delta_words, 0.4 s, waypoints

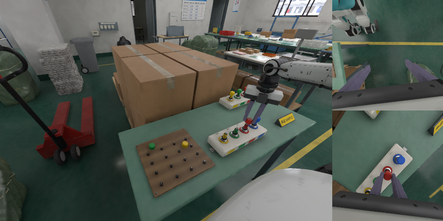R 415 414 491, 0 100 1, 85 0 -52, 28. L -479 248 0, 0 100 0, -82 0 -58, 128. Base. Camera 528, 0 59 81, 100 0 0

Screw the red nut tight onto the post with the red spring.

R down 6 cw 1 close 7 L right 0 B500500500
